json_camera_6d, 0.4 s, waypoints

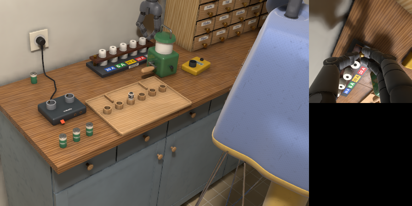R -30 -337 1982, -10 82 57, 92 29 -25, 4, tips 0 -15 176, 15 12 178, -15 11 178. Camera 1817, 9 -82 -57
{"arm": {"position": [-0.030, -0.337, 1.982], "rotation": [0.372, -0.498, 0.783, 0.923, 0.289, -0.254], "gripper": 0.004, "thumb": [0.000, -0.015, 0.176], "index": [0.015, 0.012, 0.178], "middle": [-0.015, 0.011, 0.178]}}

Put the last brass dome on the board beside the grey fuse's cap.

{"arm": {"position": [-0.031, -0.331, 1.986], "rotation": [0.371, -0.498, 0.784, 0.923, 0.289, -0.254], "gripper": 0.000, "thumb": [0.000, -0.012, 0.175], "index": [0.015, 0.009, 0.177], "middle": [-0.015, 0.009, 0.177]}}
